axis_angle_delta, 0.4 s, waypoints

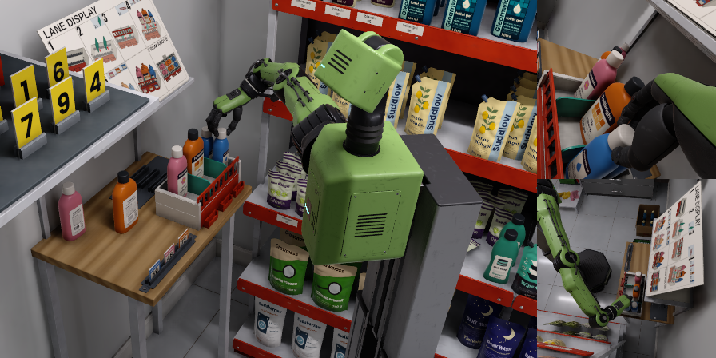R 195 -730 1065, 22 1 -98, 94 26 22, 25, tips 15 25 124, 23 65 125, 6 66 125, -10 43 56. Base. Camera 462 973 2125, -20 -79 -58, -98 19 7

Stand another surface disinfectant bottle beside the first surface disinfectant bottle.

position: 0.0 0.1 -1.2; rotation: -0.71 0.03 -0.70 0.7; gripper: 1.0; thumb: 0.1 1.7 -0.4; index: -0.1 -0.7 -0.2; middle: 0.0 -0.8 -0.3; ring: 0.0 -0.1 0.0
base: 0.0 0.0 0.0
